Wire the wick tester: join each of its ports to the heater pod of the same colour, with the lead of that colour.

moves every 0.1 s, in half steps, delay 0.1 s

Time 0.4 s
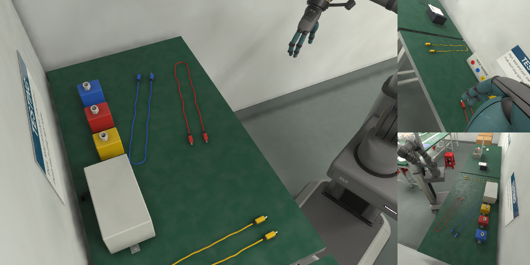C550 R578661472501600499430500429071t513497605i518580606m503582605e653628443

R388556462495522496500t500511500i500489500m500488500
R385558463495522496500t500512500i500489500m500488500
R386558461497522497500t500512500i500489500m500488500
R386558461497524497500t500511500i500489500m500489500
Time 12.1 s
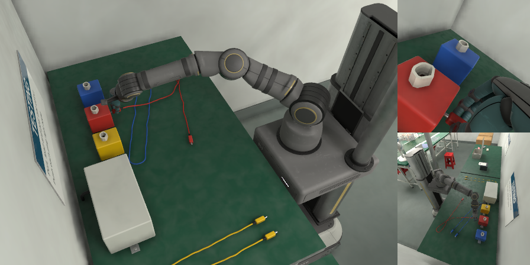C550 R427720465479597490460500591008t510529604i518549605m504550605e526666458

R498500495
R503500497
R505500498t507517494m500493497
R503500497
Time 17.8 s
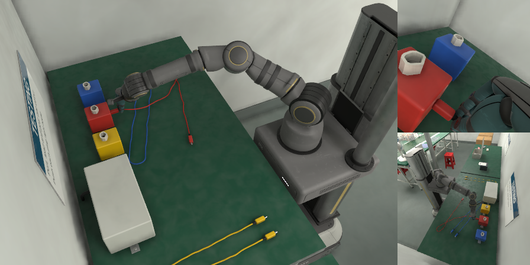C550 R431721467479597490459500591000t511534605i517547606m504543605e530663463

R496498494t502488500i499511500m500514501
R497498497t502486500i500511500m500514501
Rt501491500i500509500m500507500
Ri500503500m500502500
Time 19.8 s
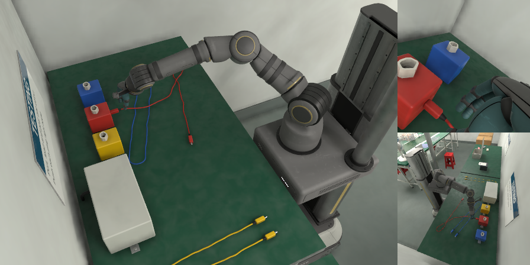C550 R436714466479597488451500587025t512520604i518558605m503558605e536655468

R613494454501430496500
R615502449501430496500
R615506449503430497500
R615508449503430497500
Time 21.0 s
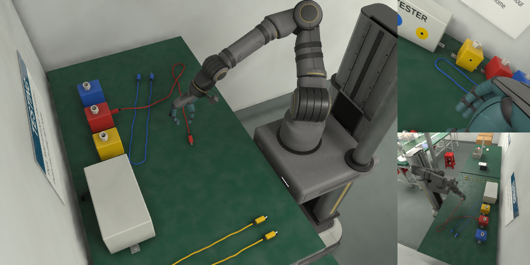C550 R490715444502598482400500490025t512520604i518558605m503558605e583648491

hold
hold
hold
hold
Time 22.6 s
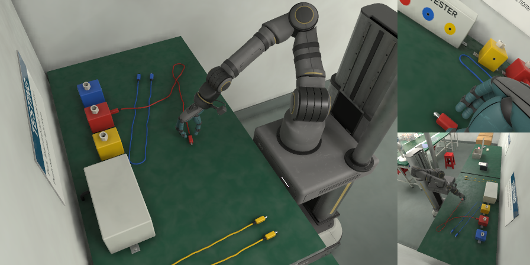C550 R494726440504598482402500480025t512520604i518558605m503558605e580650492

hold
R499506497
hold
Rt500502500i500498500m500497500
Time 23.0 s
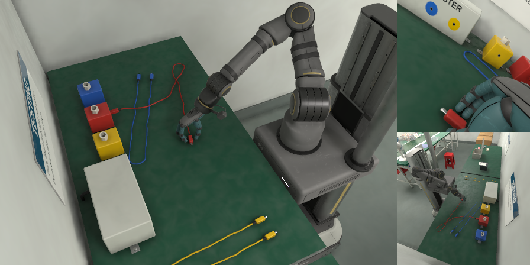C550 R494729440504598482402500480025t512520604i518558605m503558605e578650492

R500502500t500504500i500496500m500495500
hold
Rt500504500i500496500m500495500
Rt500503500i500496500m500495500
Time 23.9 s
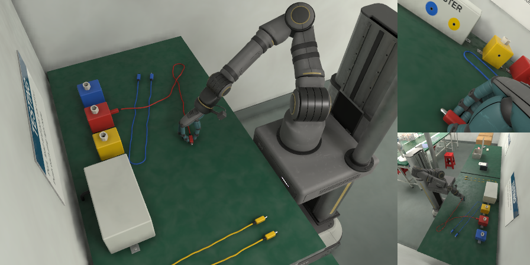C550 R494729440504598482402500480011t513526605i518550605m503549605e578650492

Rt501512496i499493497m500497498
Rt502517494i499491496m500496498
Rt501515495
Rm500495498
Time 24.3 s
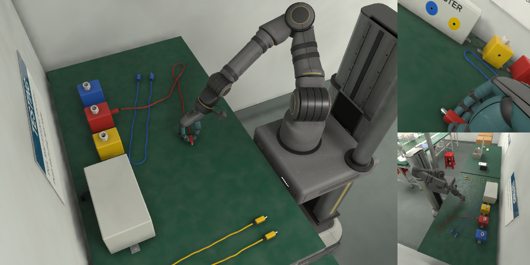C550 R494730440504598482402500480008t513528604i517549605m503549604e578650492

hold
hold
R499474497500502500500
R498448493500508500500
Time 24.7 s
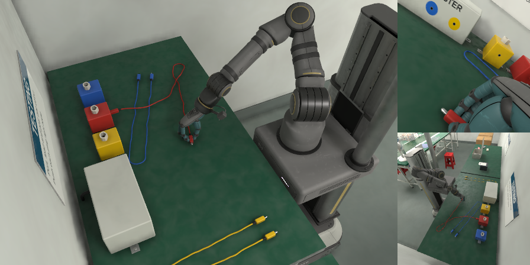C550 R494730440504598482402500480008t513528604i517549605m503549604e578650492

R496430477500520500500t501512497i500492498m501496499
R495432457498532499500t501509497i500494498m501497499
R492448434498542499500e485412414
R491466419497546501500t501510497e471410394
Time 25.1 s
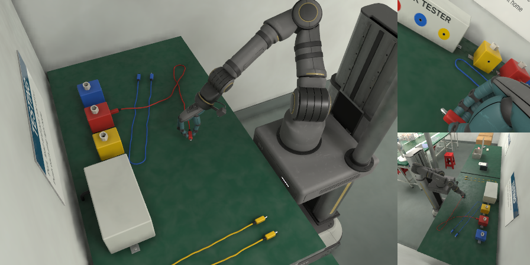C550 R493719436502598481400500491009t513528604i518549605m504549605e580644487

R490482410497548501500t501512496i500493497m500496498e461418381
R492494406496548500500t501514495i500492497m500495498e457432375
R492498406496550500500i499491497e458446373
R492500406496550500500t501515495i499491497e460460374
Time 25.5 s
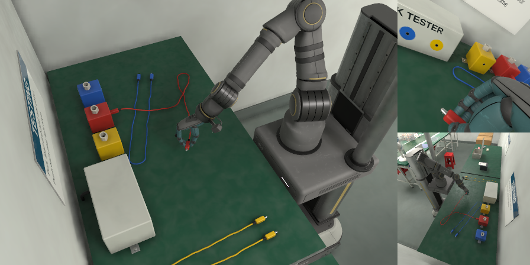C550 R492716421497598480402500518008t513528604i518549605m504549605e575630469

R489498408497550503500e458474384
R489496408497548503500e447492412
R488494405497548503500
R491496404497548503500
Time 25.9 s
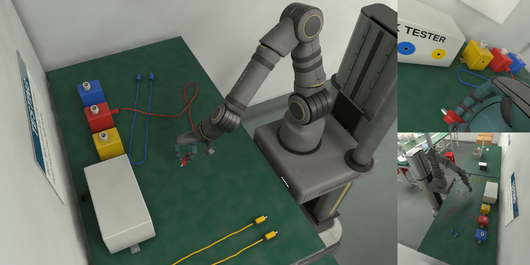C550 R490716406490598480410500544008t512528604i517549605m504549605e568625451

R493500405497548501500
R493502405499548502500
R491504404499546502500
R488506405499546504500
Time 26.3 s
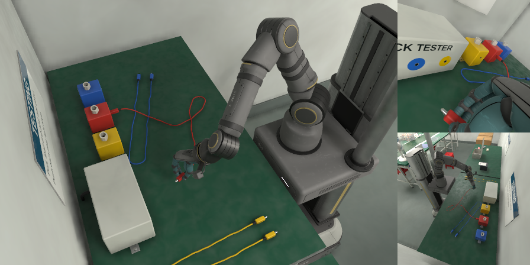C550 R488716391484597482426500567008t512528604i517549605m504549605e553630444

R481510406499546504500e415576421
R474516412499546504500e415592421
R460526426499542502500e420604430
R453534445499534502500e434602439
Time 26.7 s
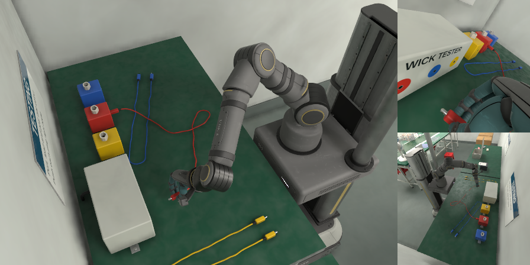C550 R485717376478597487446500584008t512528604i517549605m504549605e538642432

R461528467499522502500e458574460
R478516485
hold
Rt502509497i500494498
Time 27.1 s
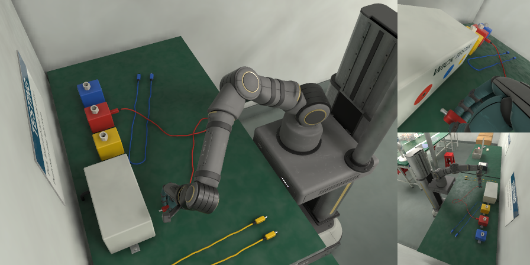C550 R479722370477597489457500590008t512528604i517549605m504549605e530655424

hold
hold
Rm500496498
hold
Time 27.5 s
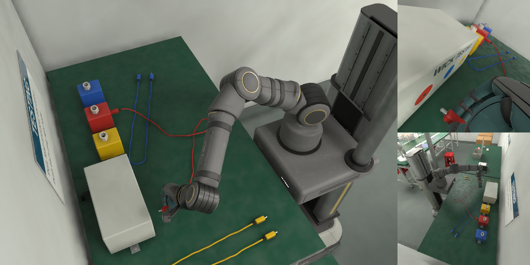C550 R479722370476597489457500590008t513528604i518549605m504549605e529656424

R499496502
hold
hold
hold
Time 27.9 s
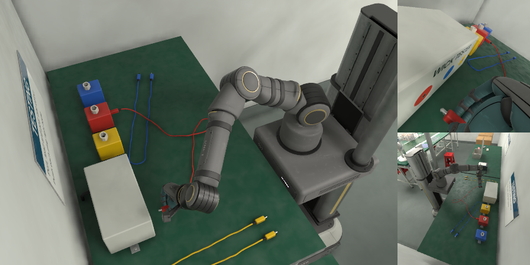C550 R479721371476597489457500590008t513528604i518549605m503549605e530655424

hold
R485498494501500498500
R472498489501498496500e490526487
R465498486e483540489
R467498487e480544490
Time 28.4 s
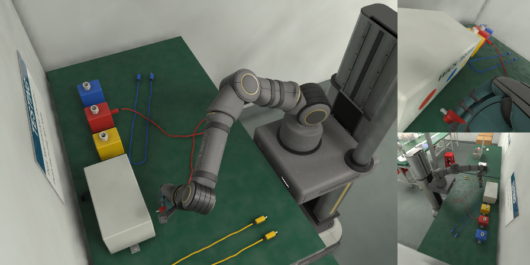C550 R477721369477597490457500590008t513528604i518549605m503549605e529657423

R473500492501500498500e483540493
R479500494e487534495
R485500494e490532498
R485498494e490532498
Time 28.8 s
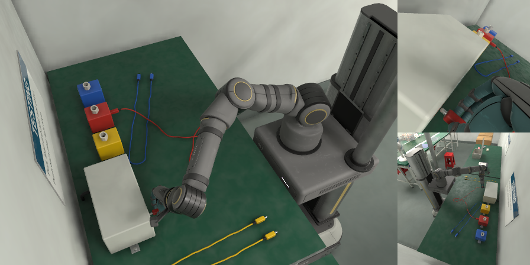C550 R472721368479597490457500590008t513528604i518549605m503549605e526663422

R487498495e490532498
R484500496t501511497i499493497e491532496
Rt502512496i499492497m500495498e493526497
R491500496t503514496i500491497
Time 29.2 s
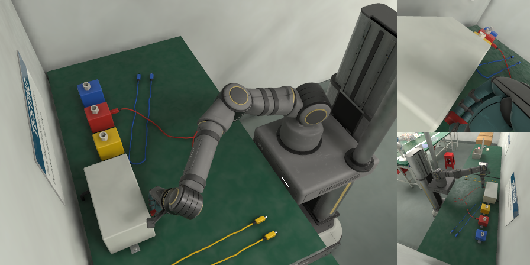C550 R471721367479597490457500590008t511528604i517549605m503549605e525669421

R498500499i500491497m500494498
R504498501t505515496
R506500502
hold
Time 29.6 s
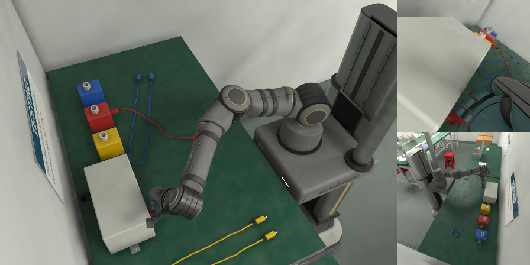C550 R471721367479597490457500590008t511528604i518549605m503549605e524670421

Rt504512496i499492497m501495497
Rt503510497i500494498m501496498
hold
hold
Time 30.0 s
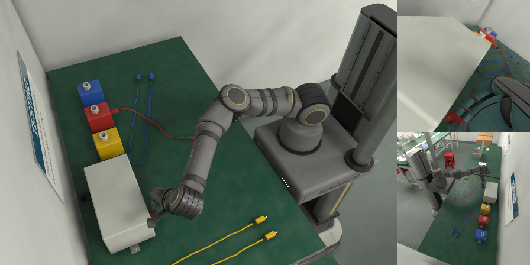C550 R471721367479597490457500590008t512528604i518549605m504549605e524670422

R499496502t501505499i499497499m500498499e503488497
R500494500t499500500i499500500m499500500e506484496
Rt500499500i499501500m500501500e507482494
Rt500499500i500502500m500502500
R502496501t501498500i500502500m500502500
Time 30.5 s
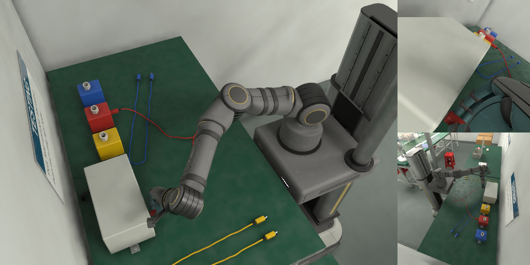C550 R471721367479597490457500590011t512526605i517550605m503550605e525668421

R503498503t500497500i500503500m500503500
R516502508500502500500m500503500e505482509
R527504513t500498500i500503500m500503500e507472514
R535506514500504500500t501500500e507472516
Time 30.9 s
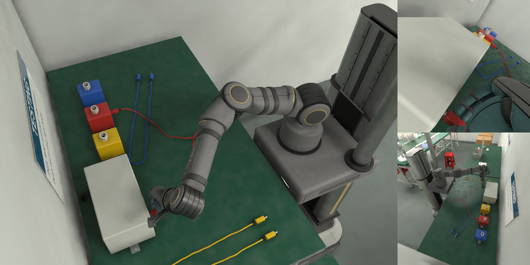C550 R472720367478597490457500590017t512524605i517553605m503553605e525667422

R531504514500504500500e503480514
R520504510498504499500
hold
R504500501
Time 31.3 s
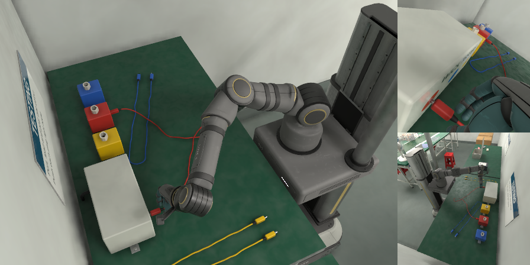C550 R477721369478597490459500591019t513524605i517555605m503555605e526663424

hold
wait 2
R499502502t500506500i500495500m500495500
R499504504502500501500
Rt500506500i500494500m500495500
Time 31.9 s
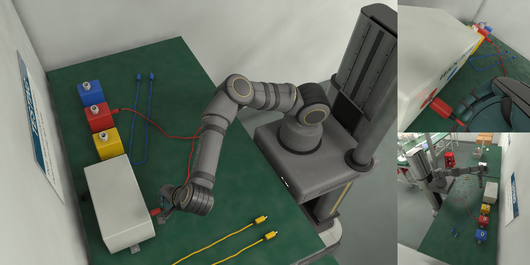C550 R477722369478597490459500591017t513525605i517554605m503554605e526663424

Rt500506500i500494500m500495500
R497500501t500506500i500494500m500495500
Rt500506500i500494500m500495500
Rt500501499i500499499m500494499
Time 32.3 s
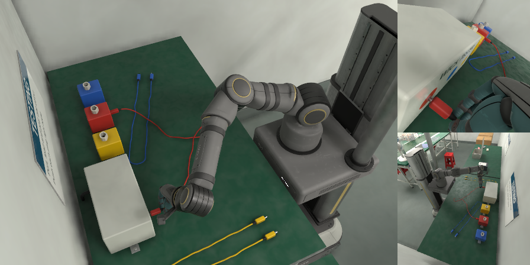C550 R477722370478597491459499591004t513531605i518548606m503548606e526663424

Rm500494499
R499496497m500493499
R499494497m501494499
R495494496t501507498i500497499m501498499
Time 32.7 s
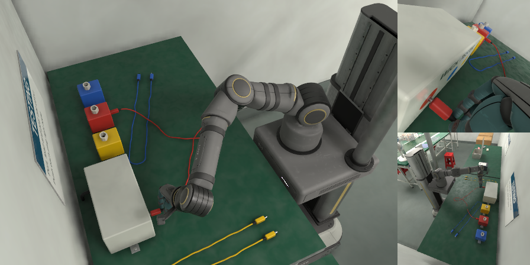C550 R477722370478597491459499591003t512529605i518547605m503543606e526663424

R493496497t502516495i500492497m501497497
R489498496t503525490i499487494m501494495
R485498494t503527488i499485493m500492495
R483500493
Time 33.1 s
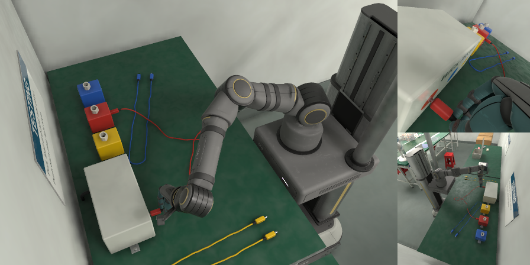C550 R477721369478597491459499591000t512531605i518546605m504543605e526663423

R481500493
R481500494
R483502495e497516492
hold
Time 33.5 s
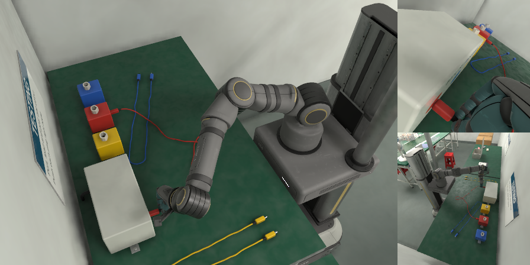C550 R475721368478597491459499591000t510532604i514546605m502541604e526664422

R487502495
hold
hold
hold
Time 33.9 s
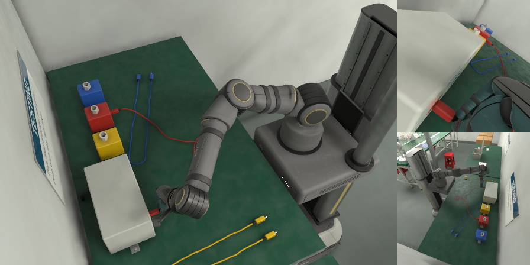C550 R475721368478597491459499591000t509533604i514547605m502541604e526666422

R493502497t506521490i503485494m502495497
R496502499t504509496i503494497m502503499
R497502501t503494500i502506500m501512501
Rt502488500i501510500m500515501
R496500500t502487501i501511501m501515501
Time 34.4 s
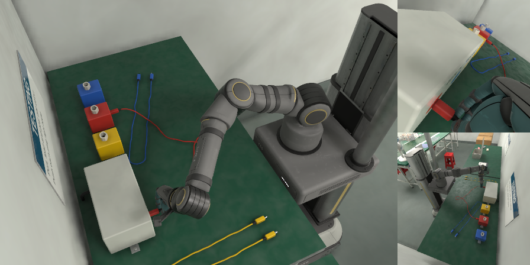C550 R475721368478597491459499591005t511531604i516549605m503548604e525665422

Ri502508500m501508500
Rt501497500i501503500m501502500
hold
Ri500499500
hold
